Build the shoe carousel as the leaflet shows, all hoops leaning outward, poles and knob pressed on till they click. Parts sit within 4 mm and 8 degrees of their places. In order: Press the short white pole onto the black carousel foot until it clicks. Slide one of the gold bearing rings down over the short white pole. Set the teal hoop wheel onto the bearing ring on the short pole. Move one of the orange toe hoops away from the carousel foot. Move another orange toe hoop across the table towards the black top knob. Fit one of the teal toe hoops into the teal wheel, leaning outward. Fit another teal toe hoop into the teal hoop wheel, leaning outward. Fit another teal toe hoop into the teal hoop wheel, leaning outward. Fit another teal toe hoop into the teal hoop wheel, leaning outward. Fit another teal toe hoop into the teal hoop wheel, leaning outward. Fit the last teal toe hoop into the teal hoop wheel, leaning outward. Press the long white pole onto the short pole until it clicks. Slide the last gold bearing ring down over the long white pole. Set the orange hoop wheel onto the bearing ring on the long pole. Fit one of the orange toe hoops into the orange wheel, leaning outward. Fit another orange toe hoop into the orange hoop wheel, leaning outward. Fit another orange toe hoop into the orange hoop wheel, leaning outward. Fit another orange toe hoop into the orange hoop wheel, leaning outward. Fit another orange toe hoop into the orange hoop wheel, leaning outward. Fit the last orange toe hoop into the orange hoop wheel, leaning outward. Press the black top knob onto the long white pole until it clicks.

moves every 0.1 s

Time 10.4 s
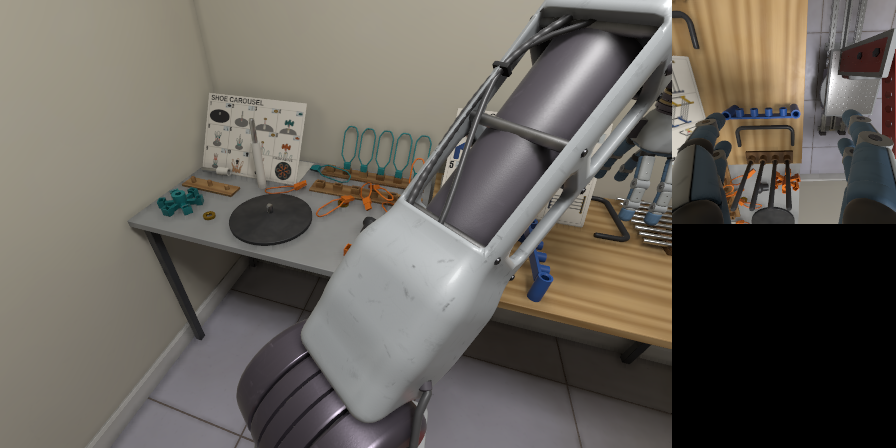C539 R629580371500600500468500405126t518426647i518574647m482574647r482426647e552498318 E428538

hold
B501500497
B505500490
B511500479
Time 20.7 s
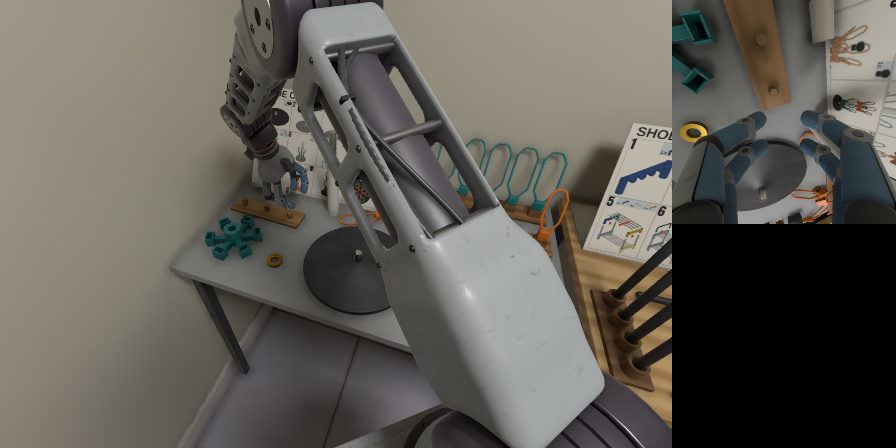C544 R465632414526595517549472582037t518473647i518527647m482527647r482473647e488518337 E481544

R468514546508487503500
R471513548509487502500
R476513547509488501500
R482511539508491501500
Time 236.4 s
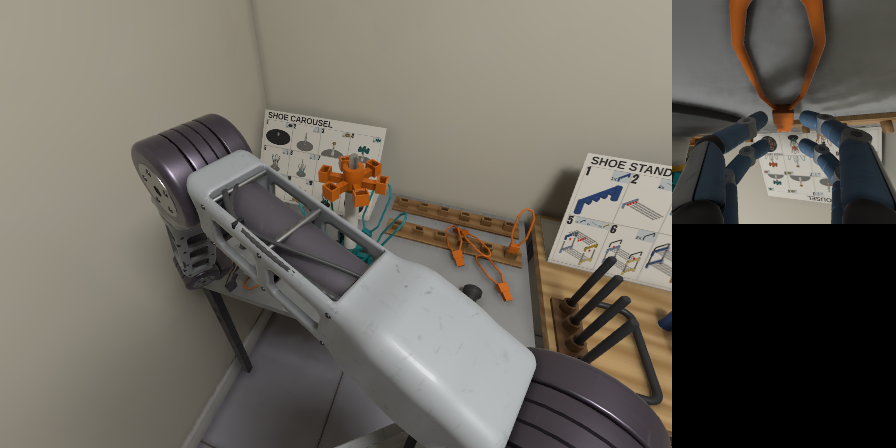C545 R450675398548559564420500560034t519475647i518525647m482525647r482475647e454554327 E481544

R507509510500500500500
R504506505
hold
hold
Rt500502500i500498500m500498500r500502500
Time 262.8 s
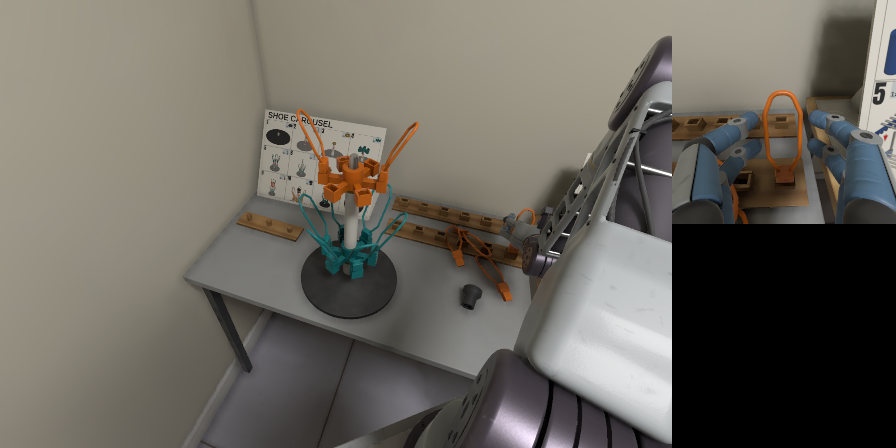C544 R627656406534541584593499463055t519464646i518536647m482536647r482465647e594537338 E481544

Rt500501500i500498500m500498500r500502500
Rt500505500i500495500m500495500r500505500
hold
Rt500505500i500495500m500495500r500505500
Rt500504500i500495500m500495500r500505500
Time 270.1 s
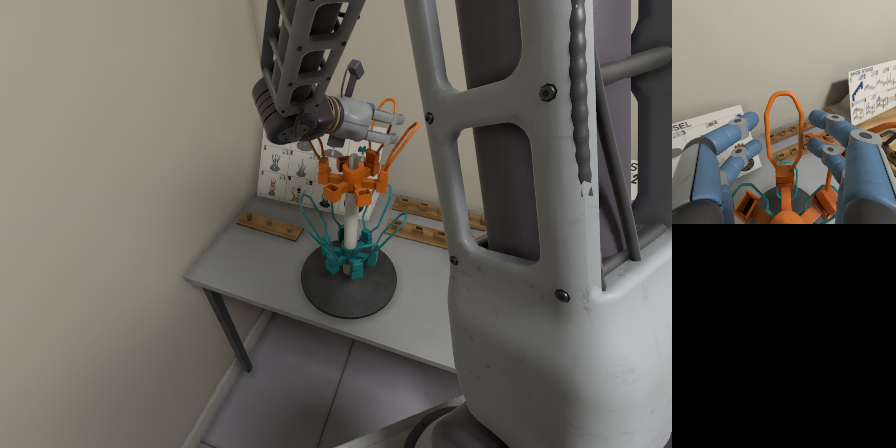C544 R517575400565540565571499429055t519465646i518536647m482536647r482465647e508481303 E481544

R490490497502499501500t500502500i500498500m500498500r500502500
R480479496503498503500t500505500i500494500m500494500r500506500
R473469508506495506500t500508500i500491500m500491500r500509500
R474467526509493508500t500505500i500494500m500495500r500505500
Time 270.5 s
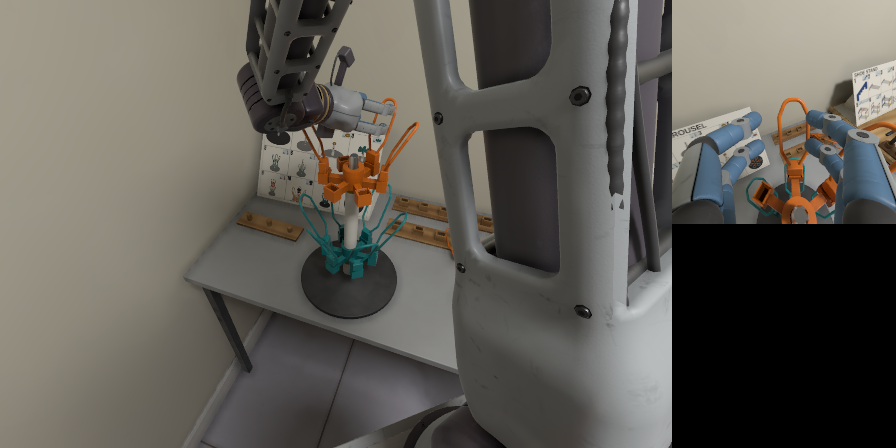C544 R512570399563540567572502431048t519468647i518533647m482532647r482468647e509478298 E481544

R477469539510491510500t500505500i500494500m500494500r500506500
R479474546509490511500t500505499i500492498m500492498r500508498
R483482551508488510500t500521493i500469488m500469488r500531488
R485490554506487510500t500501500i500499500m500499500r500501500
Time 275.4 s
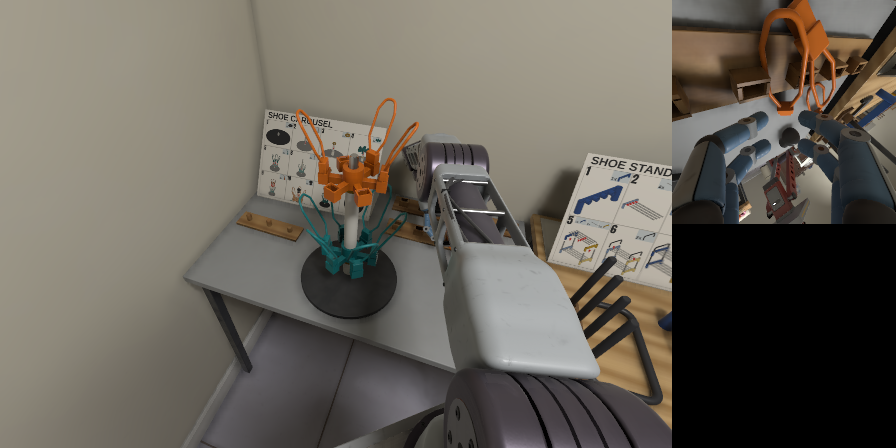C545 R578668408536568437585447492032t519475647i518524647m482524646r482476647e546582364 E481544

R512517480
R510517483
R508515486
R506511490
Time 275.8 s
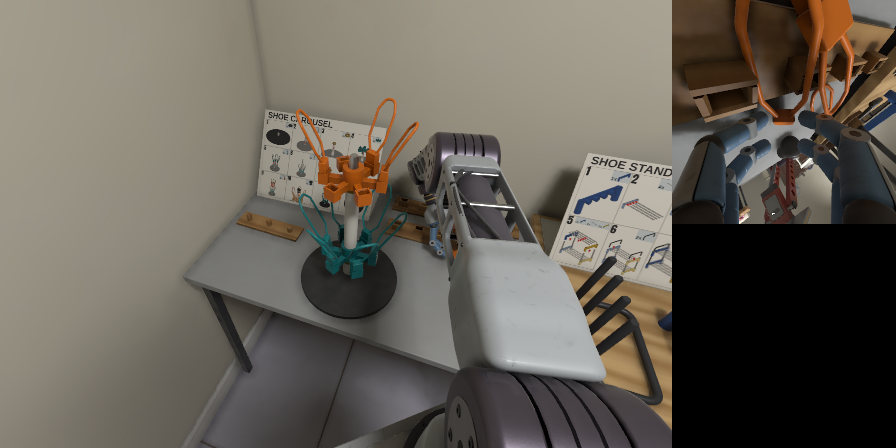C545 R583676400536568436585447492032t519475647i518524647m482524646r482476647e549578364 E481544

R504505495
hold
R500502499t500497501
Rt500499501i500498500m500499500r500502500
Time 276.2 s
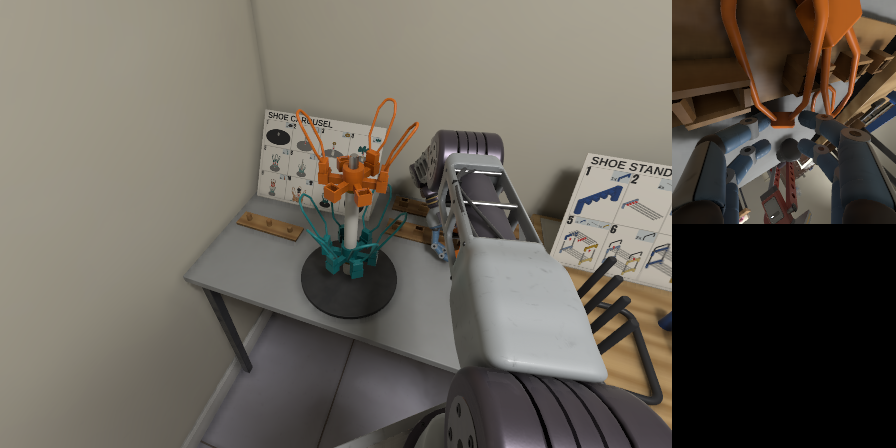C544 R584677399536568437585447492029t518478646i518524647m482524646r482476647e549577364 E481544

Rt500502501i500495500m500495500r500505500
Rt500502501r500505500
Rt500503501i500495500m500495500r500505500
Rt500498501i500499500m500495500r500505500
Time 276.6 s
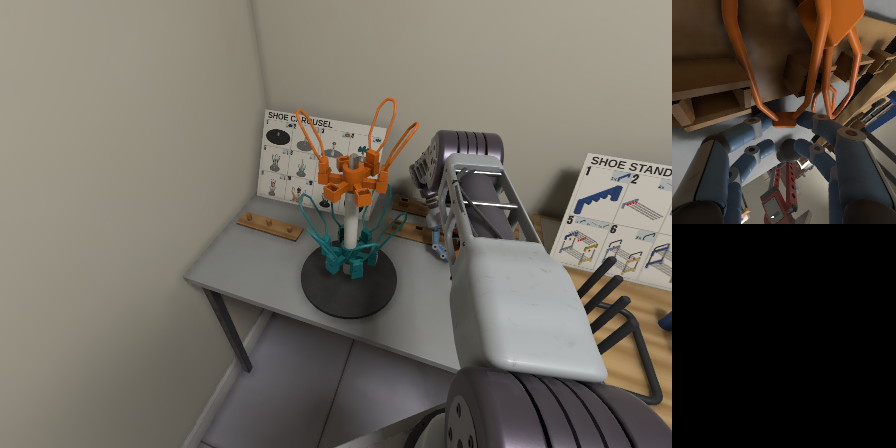C544 R584677399536568437585447492023t518481646i518521647m482519646r482482647e549577364 E481544

Rm500495500r500504500
Rt500508497i500486495m500490496r500511496
Rt500516493i500474489m500480490r500521489
Rt500523489i500467483m500474485r500527484
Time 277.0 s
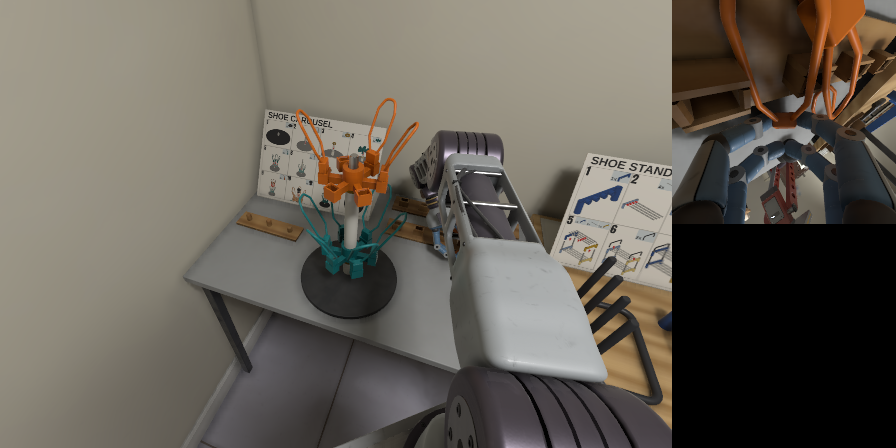C544 R584677399536568437585447492020t518483646i518519646m482506642r482495641e549577364 E481544

Rt500516494i500476490m500489495r500511495
Rt500509497i500485495m500499500r500501500
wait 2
R500486500500499500500
R501471500
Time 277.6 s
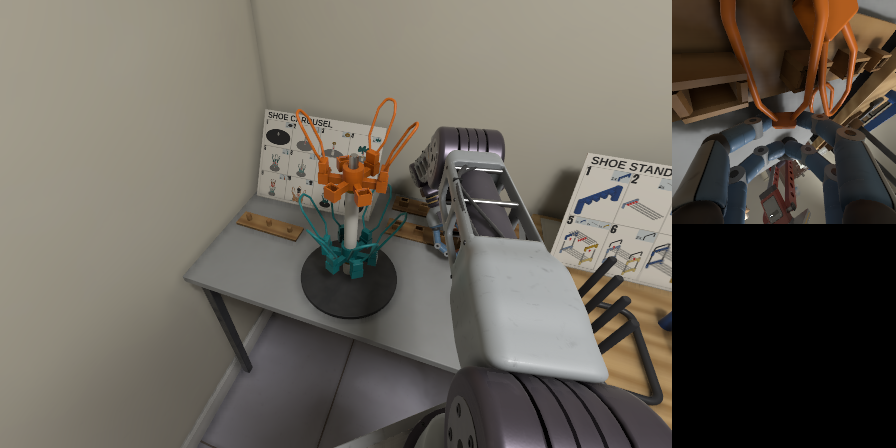C545 R584674399537568437585447492020t518482646i518519646m482507642r482494642e549575364 E481544

R505459500499496505500t501511496i500483494m500496499r500504499
R509458499496493511500t501509496i500485494m500498499r500502499
R511455499495491515500
R511455499495490516500t500511496i500483494m500496498r500504498
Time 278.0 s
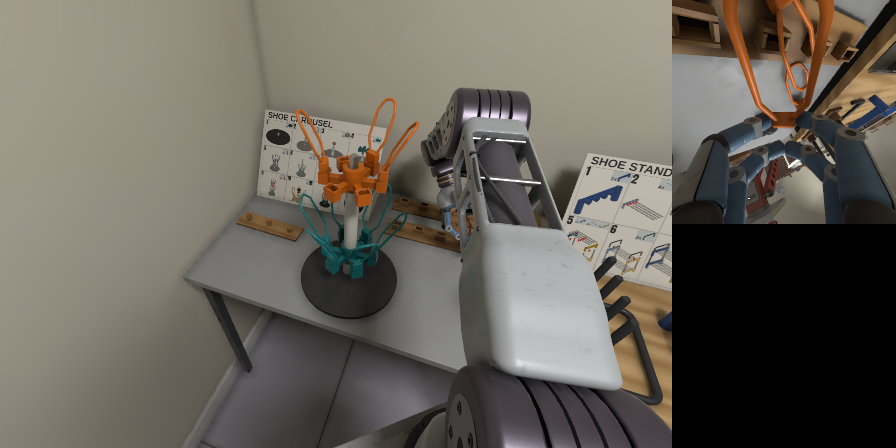C545 R587656399532571437592461503020t519482646i518519646m482507642r482494642e552559363 E481544

R510454498496488516500t499513495i500481493m500493497r500507497
R508454497497488516500t499516494i500478491m500490495r500510495
R506453497497487515500t500518493i500474489m500488494r500513494
R505453497498487515500t500520492i500471487m500485492r500515492
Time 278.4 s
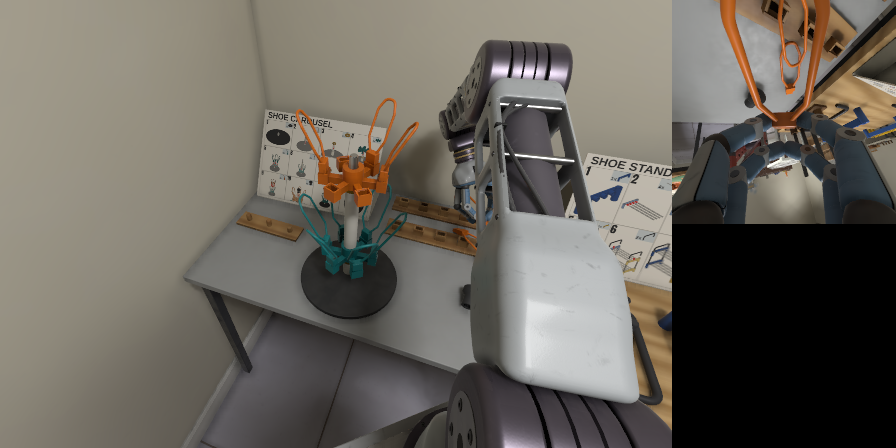C545 R590637398528575440596482522020t518483646i518519646m482506642r482495642e555542358 E481544

R501454497498486515500t500521490i500468484m500483490r500517490
R500454497499486515500t500519491i500471486m500485492r500514492
R498455497499485514500t500521490i500469484m500483490r500517490
R497455496499485513500
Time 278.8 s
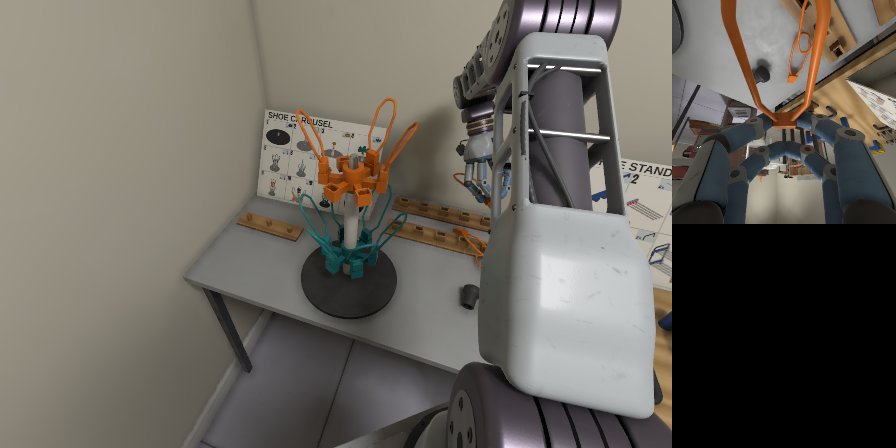C544 R590619397524579444591502541019t518483646i518519646m482506642r482495642e555526351 E481544

R494456496500485513500t500518492i500472487m500486493r500513493
R493456496500484513500t500515494i500476490m500490496r500510496
R491457496500484512500t500514494i500478491m500492496r500508496
R489459496500483511500t500511496i500482493m500496498r500504498
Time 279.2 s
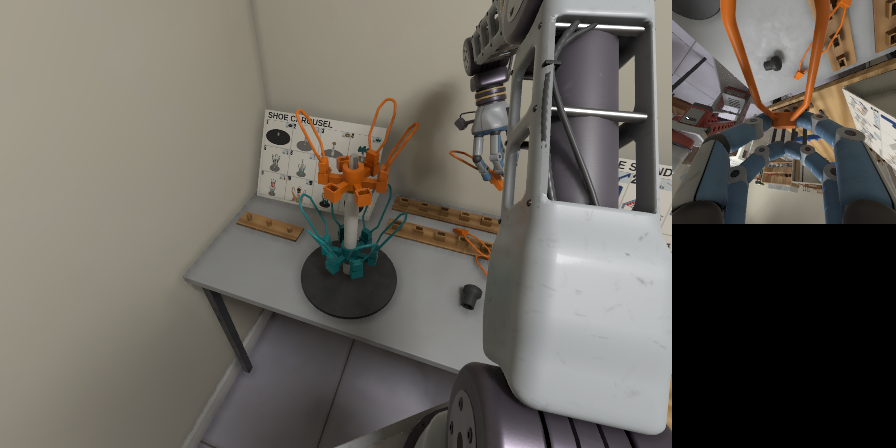C545 R587603395522583449580515558020t518483646i518519646m482506642r482495642e553512343 E481544

R488459495501483511500t500510497i500484495m500498499r500502499
R486460495501483511500t500509496i500485495r500501499
R485462496501483511500t500511495i500484494m500496498r500503498
R483464496501482510500t500510496i500485495m500498499r500502499
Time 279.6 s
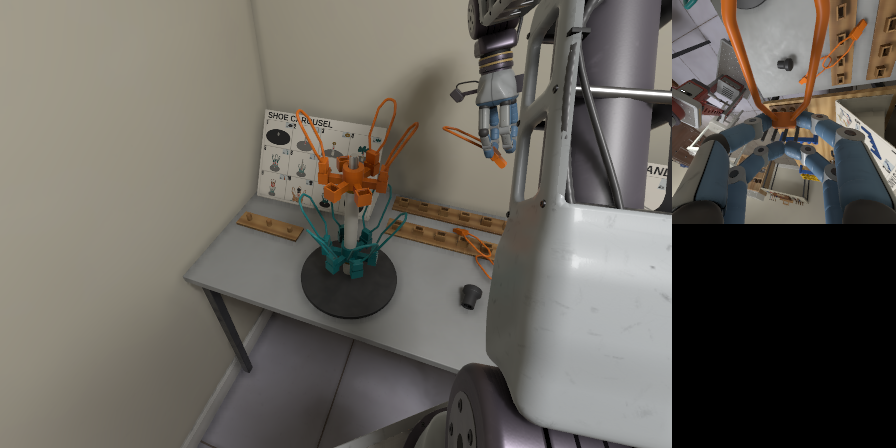C545 R581587394520587455560525576020t518482646i518519646m482507642r482494642e550501334 E481544

R482465495502482509500
R480467495502482509500
R480468494501482508500
R479470495501481508500
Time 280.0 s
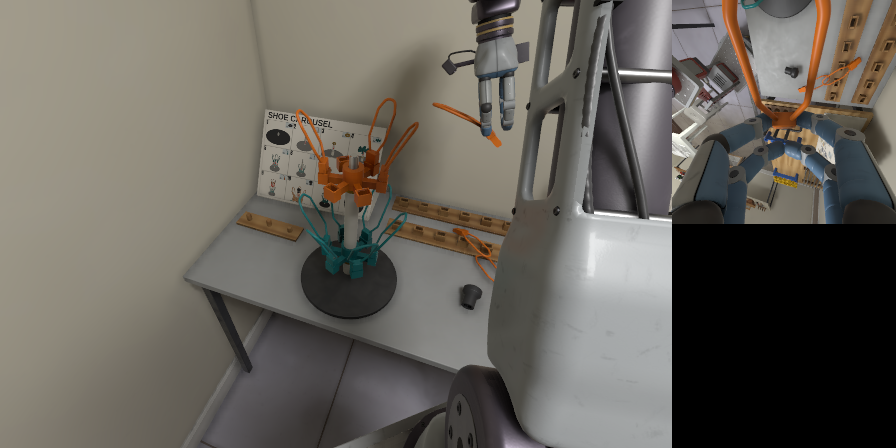C545 R572572392520591464532529590020t518482646i518519647m482507642r482494642e545491325 E481544

R478471494501481508500
R477473495501481508500
R476474494501481507500
R475476494501481506500
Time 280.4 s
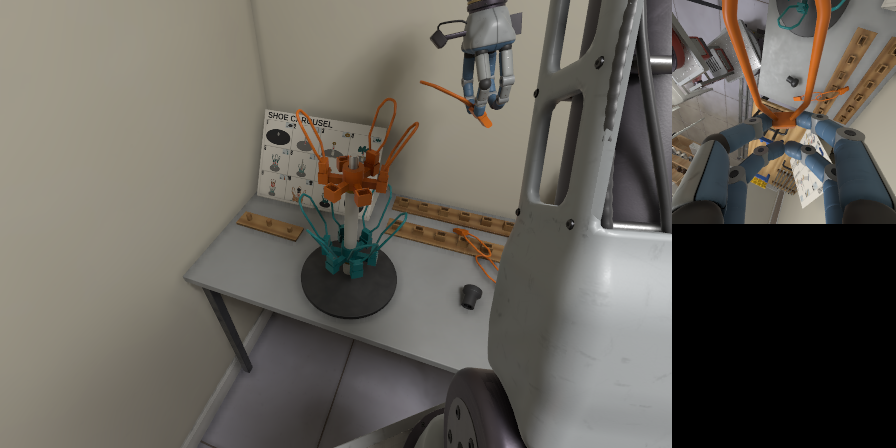C544 R563561389520594471503529596020t518482646i518519647m482507642r482494642e541485316 E481544

R474478494500481506500
R474480495500481506500
R474482494500481506500
R473483493500480506500
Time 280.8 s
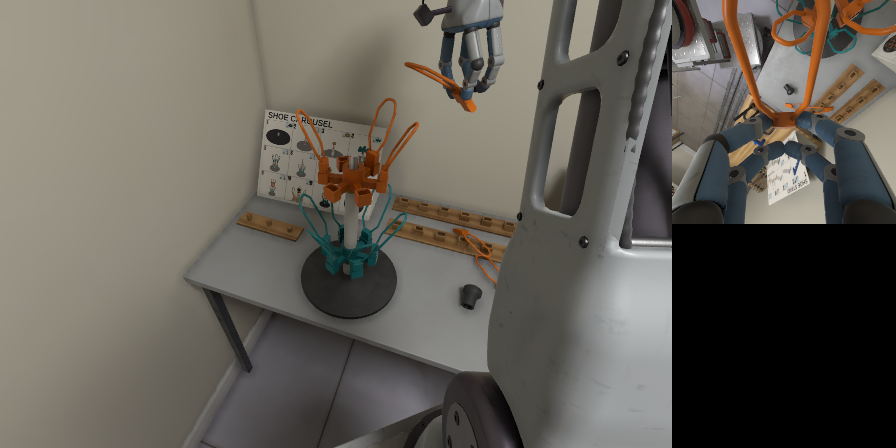C544 R552553387519595477474528593020t518482646i518519647m482507642r482494642e536480309 E481544

R472486494499480506500
R471488494499480506500
R471491494498481506500
R471492494498481505500
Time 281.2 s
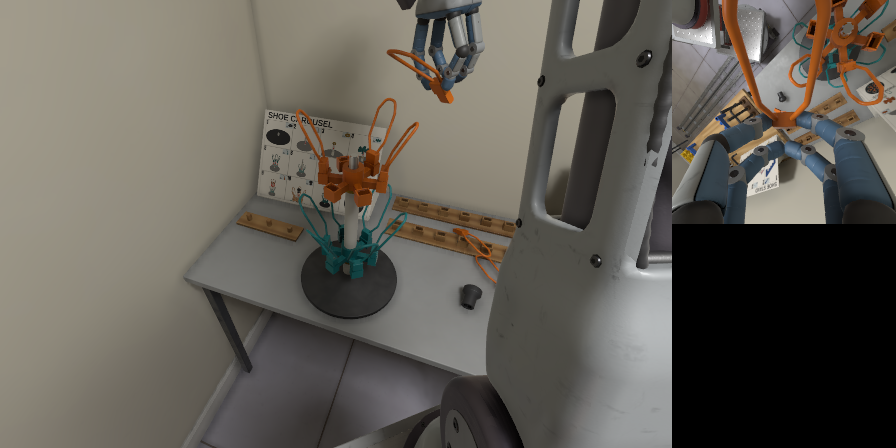C544 R540548385517596480447526581020t518482646i518519647m482507642r482494642e533478304 E481544

R472495494497481505500
R471497493497480505500
R472502494496480505500
R472504494496481505500
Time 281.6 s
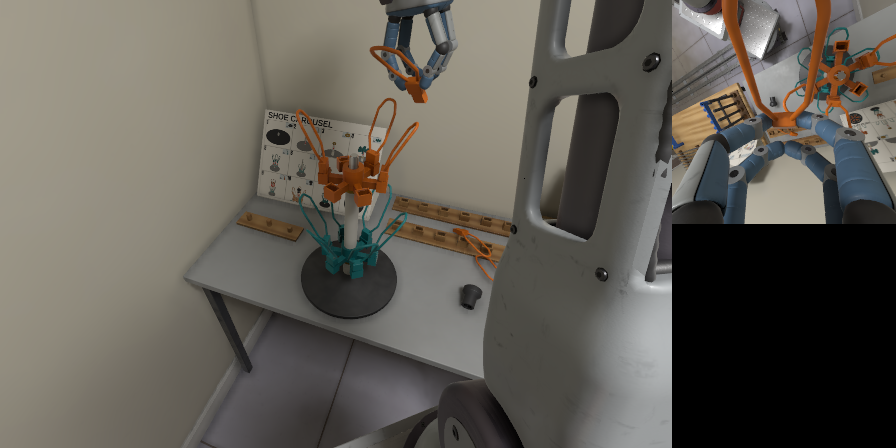C544 R528548383517597480425525562020t518482646i518519647m482507642r482494642e529477301 E481544

R473507494495481505500
R474509493494481505500
R475514494493481504500
R476517494493482504500
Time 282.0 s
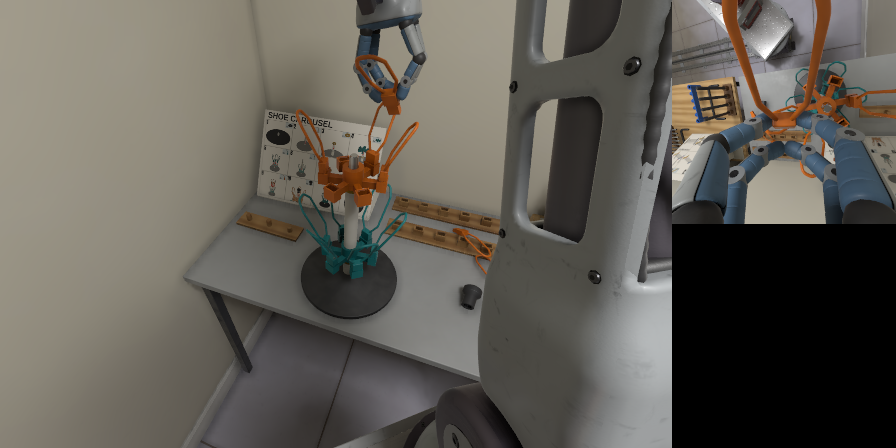C544 R518552380517596477410525537020t518482646i518519647m482507642r482494642e526477302 E481544

R479520494492482505500
R481522495491482505500
R485526496490483505500
R486529496489484505500
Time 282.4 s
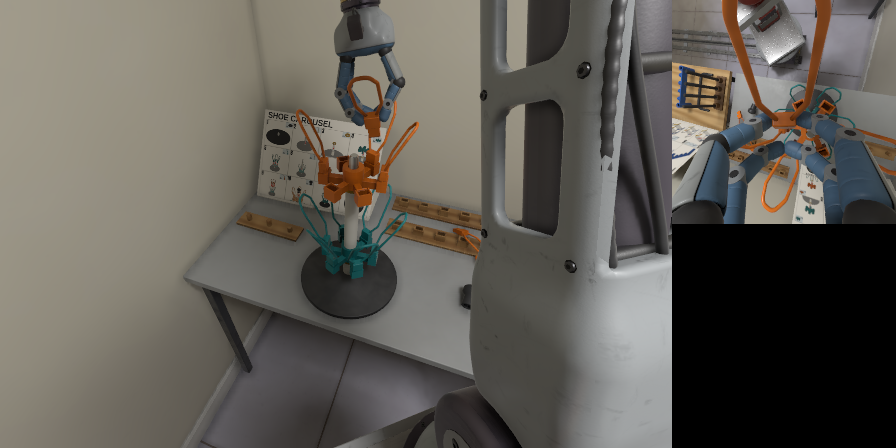C544 R511562378517593468403521511020t518482646i518519647m482507642r482494642e522480307 E481544

R490531496489484506500
R493533496489484507500
R496534497488485507500
R498535498488486507500
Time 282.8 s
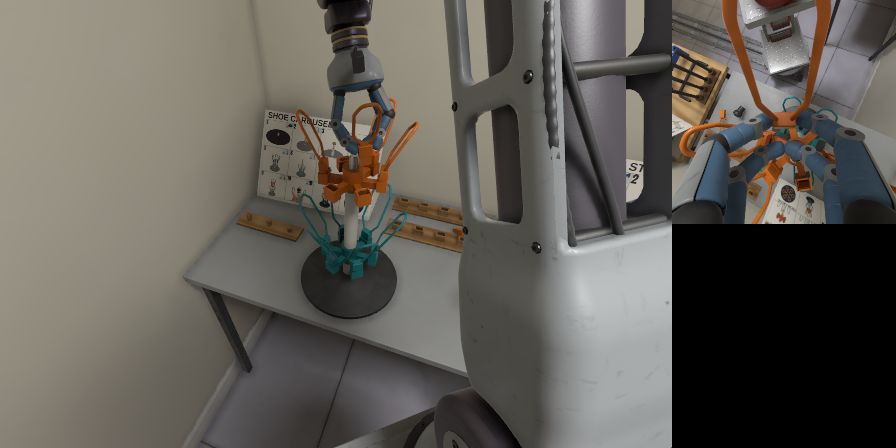C544 R508574376516589458401513489020t518482646i518519647m482507642r482494642e519485316 E481544

R499533499489487507500
R501528499491489507500
R501517500494493505500
hold
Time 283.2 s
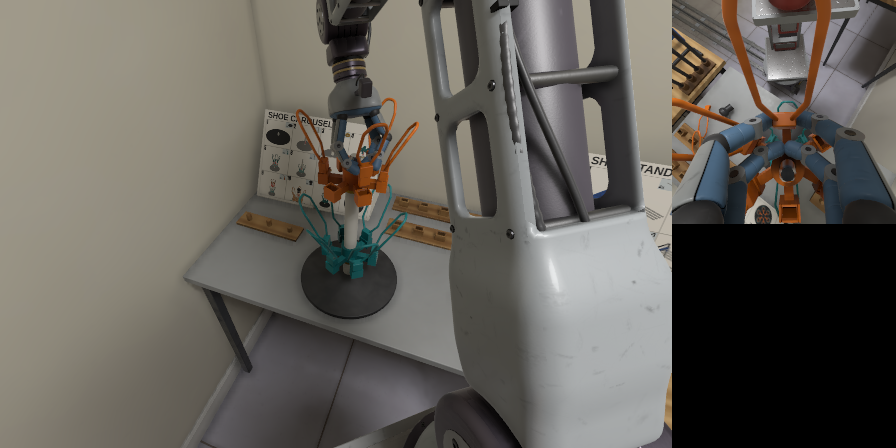C545 R508585375516585449404501473020t518482646i518519647m482507642r482494642e518491324 E481544

R500500499500500500500
hold
hold
hold
R500502498
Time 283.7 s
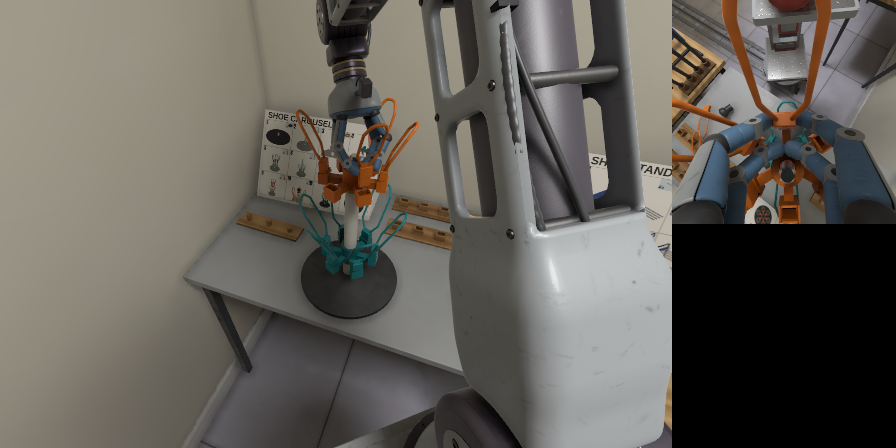C545 R508585375516585449404502473020t518482646i518519647m482507642r482494642e518491324 E481544

R500505496
hold
R500502498
R500503500
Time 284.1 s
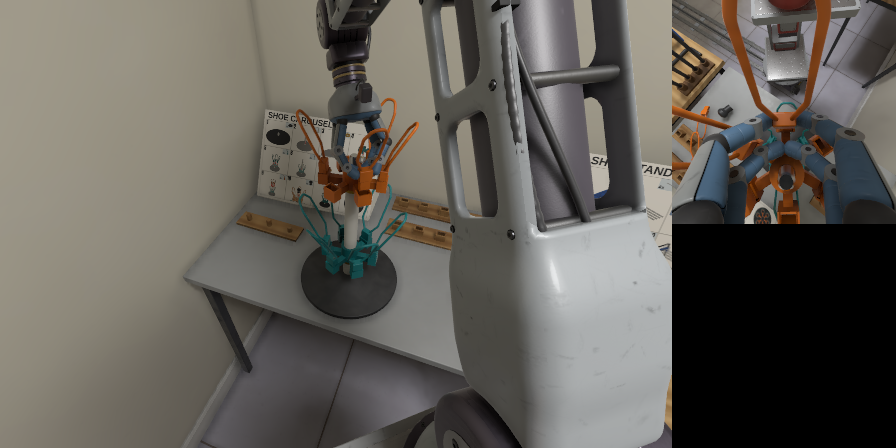C544 R508586374516585449404502473020t518482646i518519647m482507642r482494642e518491323 E481544

R500506500
R500509500
R500510500
R500513500
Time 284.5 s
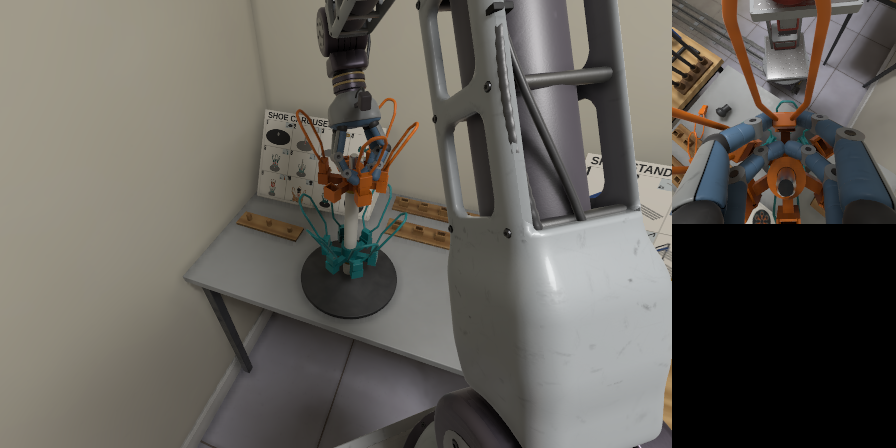C545 R508590374516585449404502473020t518482646i518519647m482507642r482494642e518492324 E481544

R500514500
R500509500
hold
R500500500
hold
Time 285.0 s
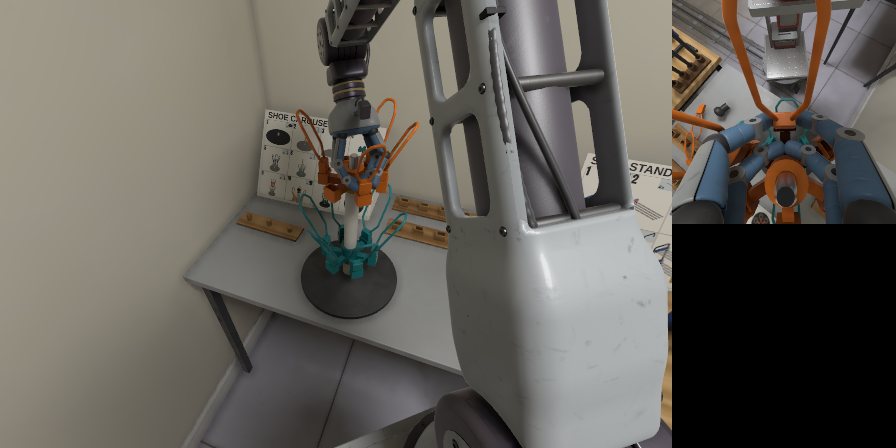C545 R508593374516585449404502473020t518482646i518519647m482507642r482494642e517493326 E481544

hold
hold
hold
Rt500505499i500492498m500499500r500501500
Rt500501500i500499500m500499500r500501500
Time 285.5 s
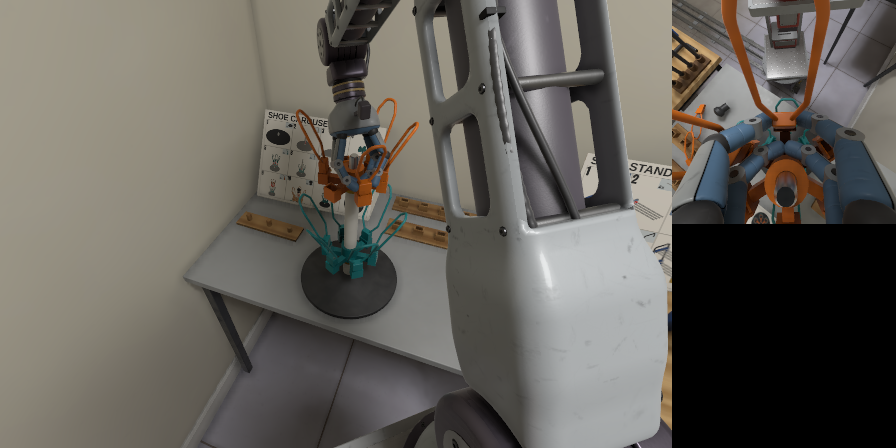C544 R508593374516585449404502473021t518482646i518519647m482507643r482493643e517493326 E481544

Rt500499500i500501500m500501500r500499500
hold
Ri500500499m500501500r500499500
Rt500499500i500501500m500502500r500498500
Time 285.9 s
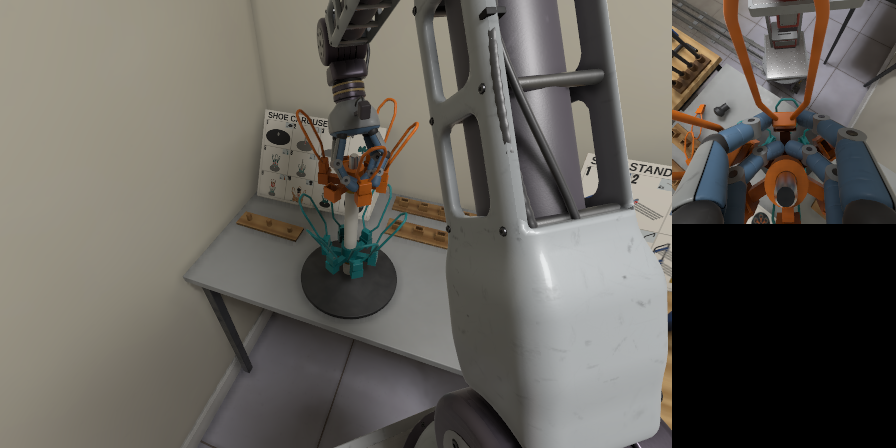C544 R508593374516585449404502473024t518480646i518521647m482508643r482492643e517493326 E481544

Rt500495500i500505500m500506501r500494501
Rt500494500i500505500m500512502r500488502
Ri500503500m500512503r500487503
Rt500499500m500510503r500490503
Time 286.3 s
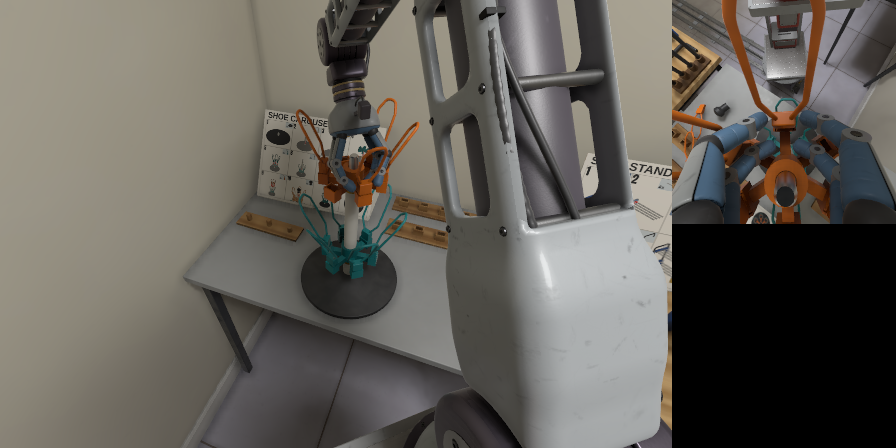C544 R508593374516585449404502473034t518475646i518525647m482520645r482480645e517493326 E481544

Rm500506502r500494502
Rr500496501
hold
Rm500501500
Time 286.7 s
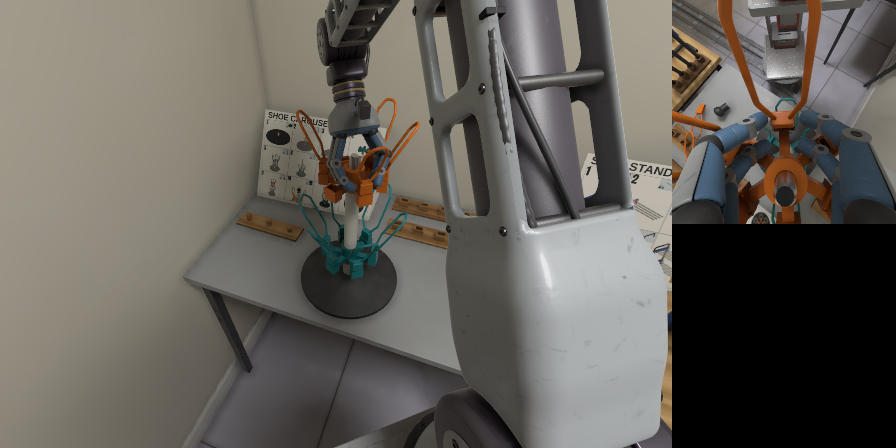C544 R508593374516585449404502473034t518475646i518525647m482524646r482476646e517493326 E481544

hold
Rm500501500r500498500
R499492503i500499500r500499500
R497478509502500500500
R497462511506499500500
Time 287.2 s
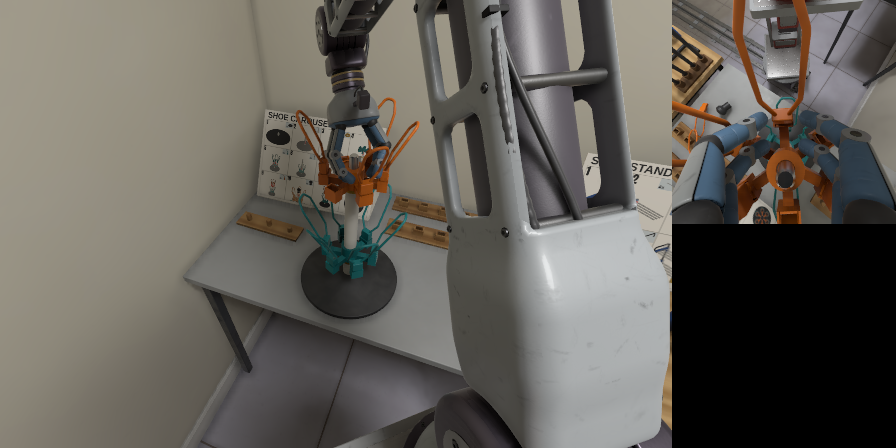C545 R507588377516586451404502473033t518475646i518525647m482525646r482475646e517492325 E481544

R498449507513499500500
R503443500518499499500
R510443494520499498500
R518449491520501497500
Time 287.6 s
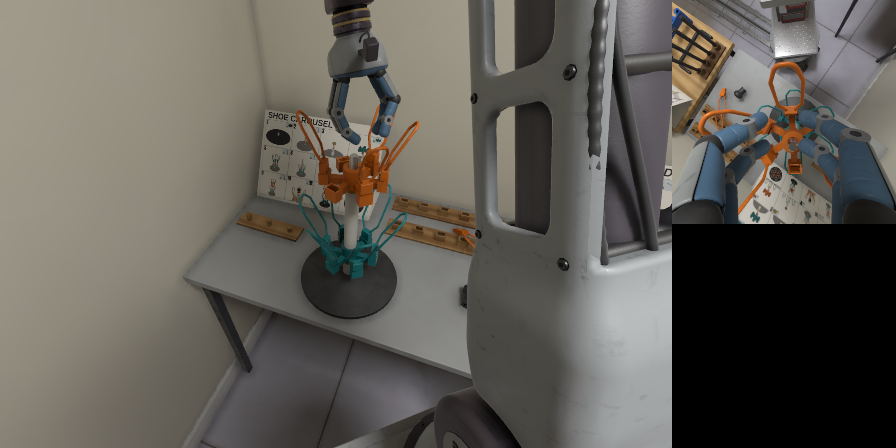C545 R510566377518595473404511473033t518475646i518525647m482525646r482475646e521481308 E481544

R525454489520503496500
R534462491519504495500
R543471493517506494500
R550485497516508493500
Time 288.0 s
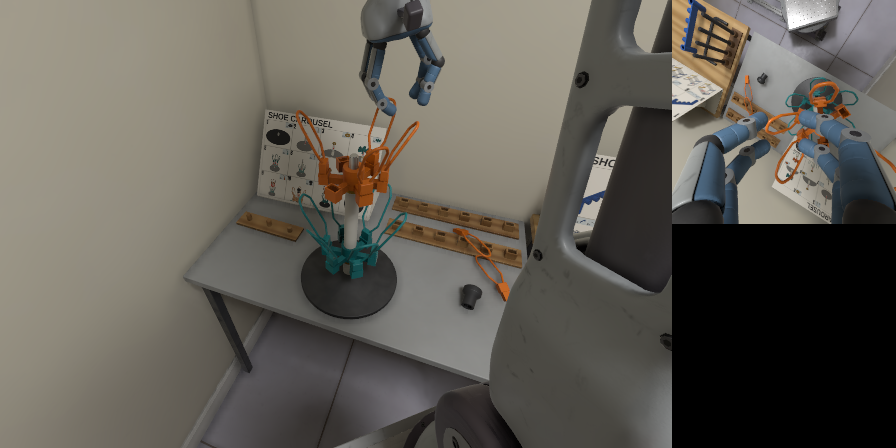C544 R525551374524597497404523485033t518475646i518525647m482525646r482475646e528472287 E481544

R554499501514509492500
R554511506512508491500
R553521509510506490500
R549529511509505490500
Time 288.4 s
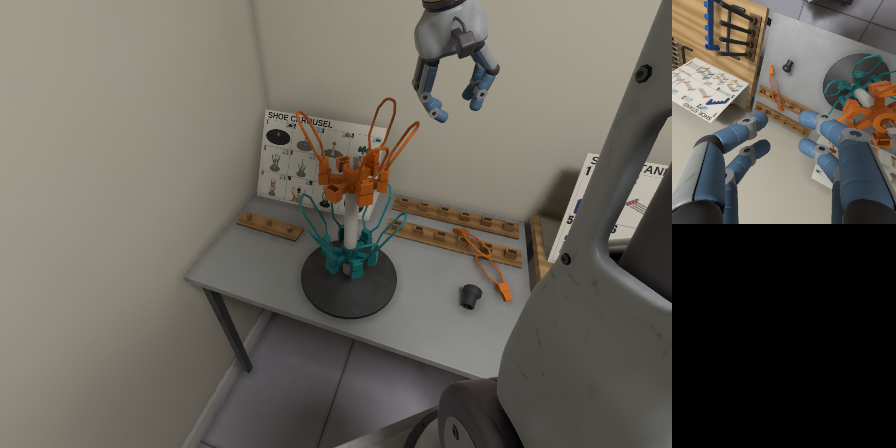C544 R547556377536593510407536499033t518475646i518525647m482525646r482475646e532470280 E481544

R545535514508503490500
R541539515508501491500
R539542516507499493500
R536545516507497495500
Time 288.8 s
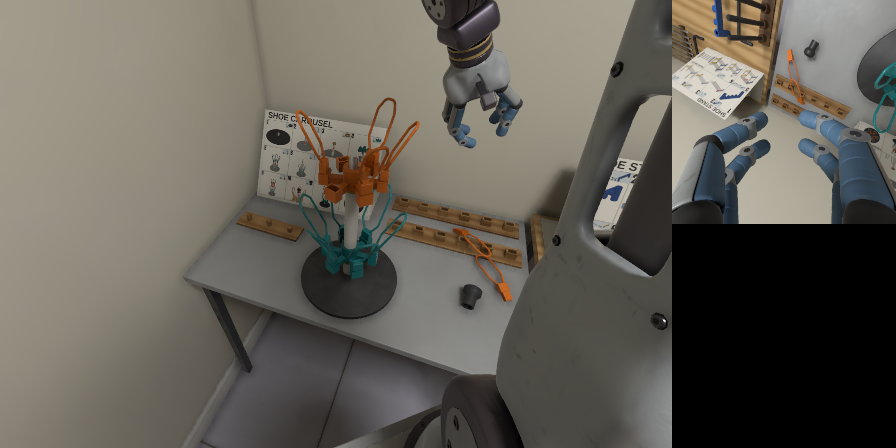C544 R564572383546587519411546505033t518475646i518525647m482525646r482475646e534471287 E481544

R534547517506496496500
R531548517506496498500
R530550518506495501500
R529551518507494503500
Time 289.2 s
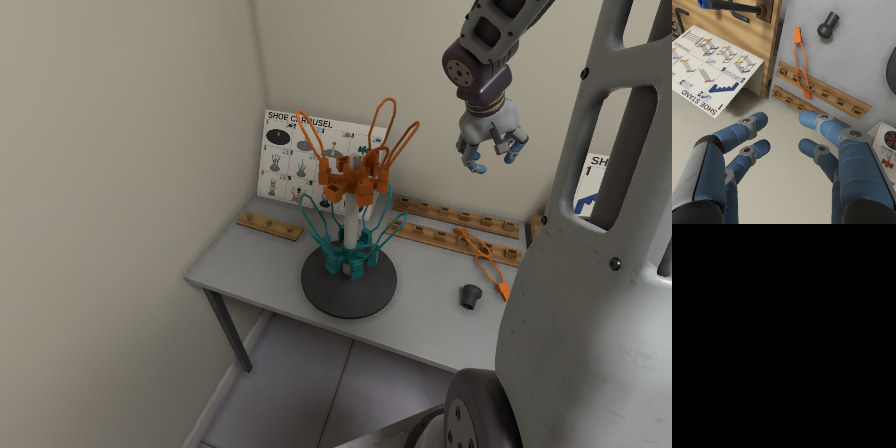C544 R577591390545584529412547503033t518475646i518525647m482525646r482475646e538476299 E481544

R528551519507494506500
R525552519506494508500
R524552519506494510500
R523553520506494512500
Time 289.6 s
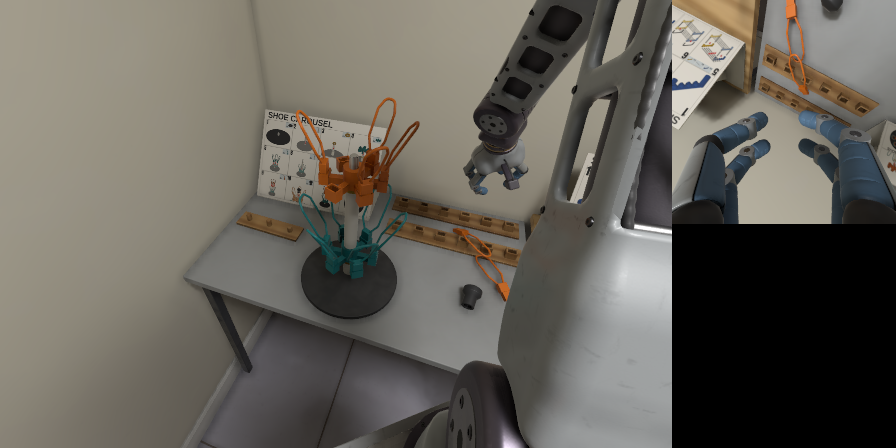C544 R587612398533586539407536499033t518475646i518525647m482525646r482475646e548484313 E481544

R522553520506494515500
R521553520506494516500
R519552520505494517500
R517552520503493517500
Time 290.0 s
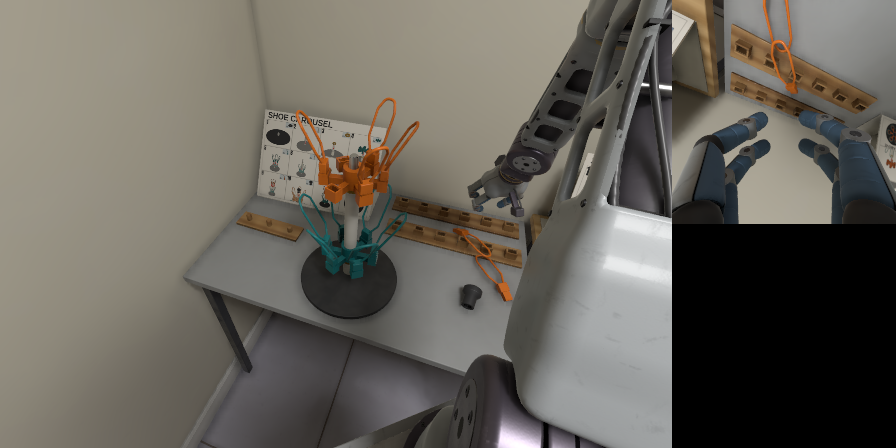C544 R594631405513587547402518494033t518475646i518525647m482525646r482475646e564497326 E481544

R515554520502492518500
R514555520502492519500
R511554521502491518500
R508548519502491516500
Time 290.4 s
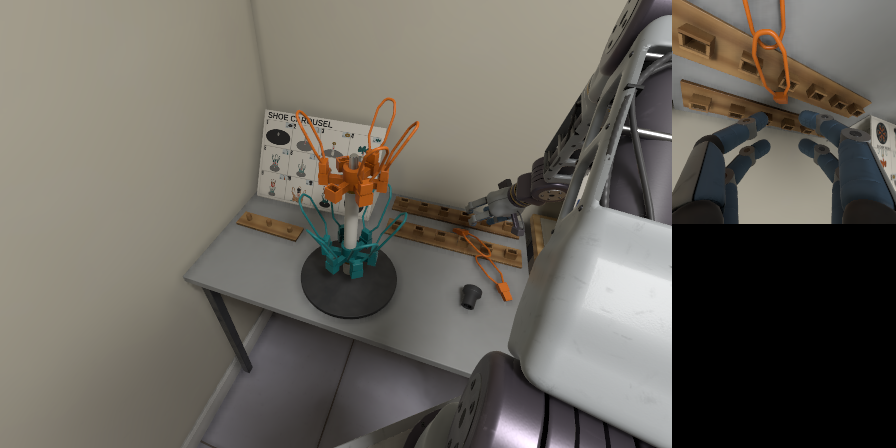C545 R598655414482585549402490481033t518475646i518525647m482525646r482475646e580519337 E481544

R504539516501492512500
R502526511501495508500
R500512506
hold
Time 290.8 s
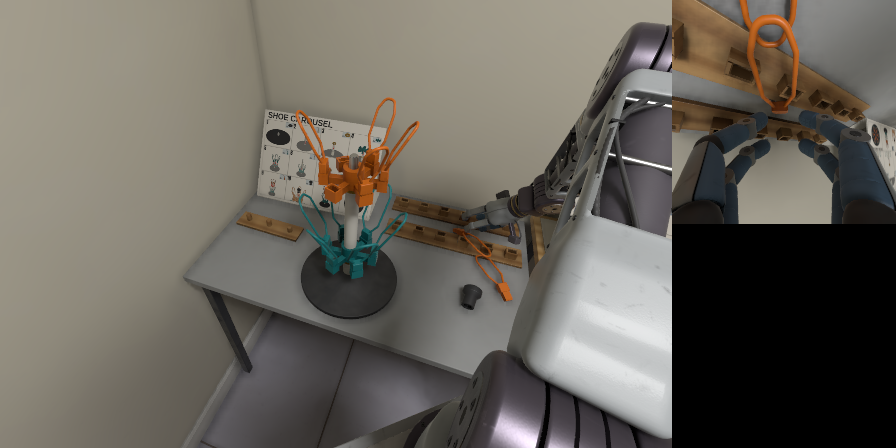C545 R599664417470583548405481475033t518475646i518525647m482525646r482475646e587534342 E481544

hold
hold
hold
R497509506500499500500
R495518511501499499500
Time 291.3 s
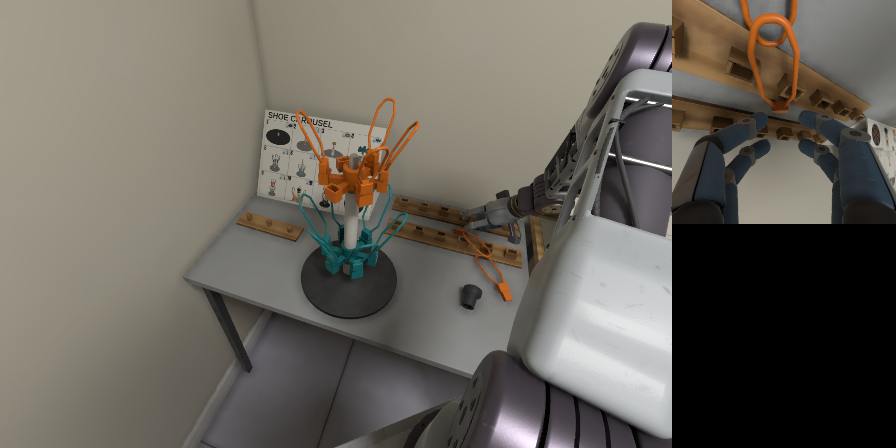C544 R599665418471583548405481475033t518475646i518525647m482525646r482475646e587535342 E481544

R493524514
R493522513
R493519511
R495513508
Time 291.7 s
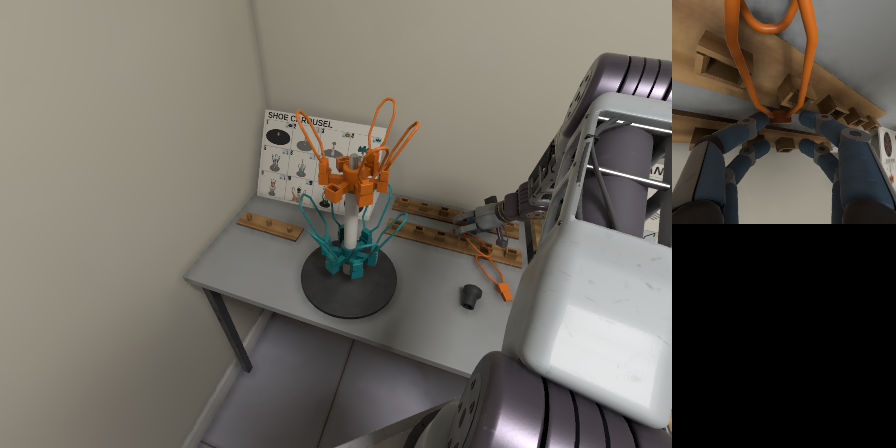C545 R596674423471582549405482474033t518475646i518525647m482525646r482475646e586544347 E481544

R497507504500500500500
R499502502
hold
Rt500501500i500498500m500499500r500501500
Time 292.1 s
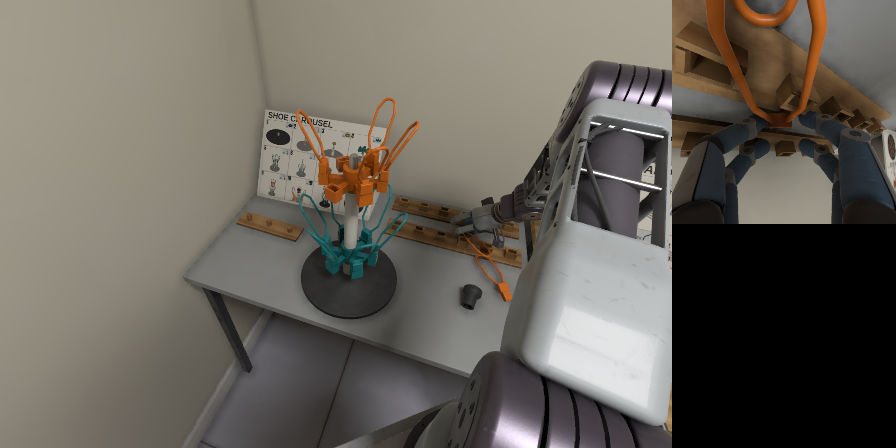C544 R595675425471582549405482474033t518475646i518525647m482525646r482475646e586546347 E481544

Rt500505500i500495500m500495500r500505500
Rt500508500i500495500m500492500r500508500
Rt500505500i500495500m500495500r500505500
Rt500505500i500494500m500495500r500505500
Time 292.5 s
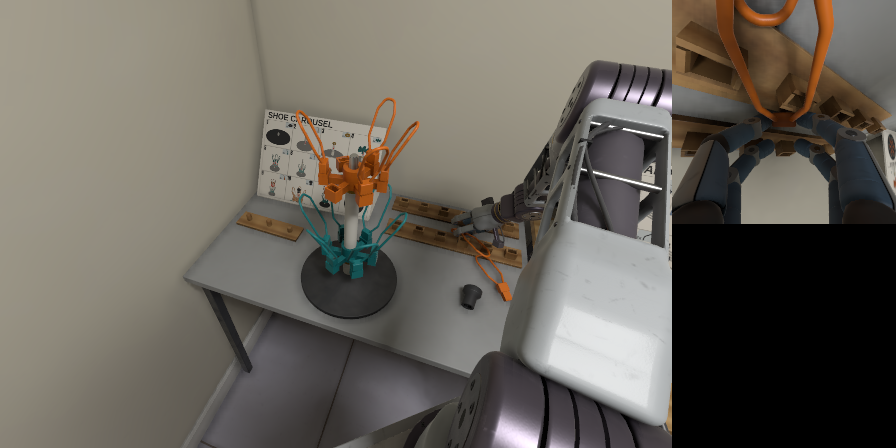C544 R595675425471582549405482474023t518481647i518521647m482519646r482481646e586546347 E481544

Rt500504499i500494498m500495499r500505499
Rt500512495i500482492m500484493r500516493
Rt500520491i500471486m500474487r500526487
Rt500523489i500468484m500475487r500525487
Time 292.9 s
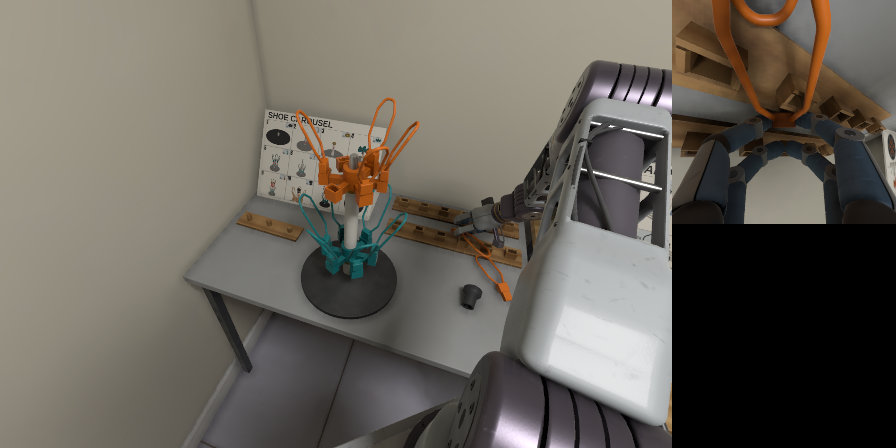C544 R595675425471582549405482474020t518482646i518518646m482506642r482494642e586546347 E481544

Rt500524489i500467484
hold
hold
R500486500
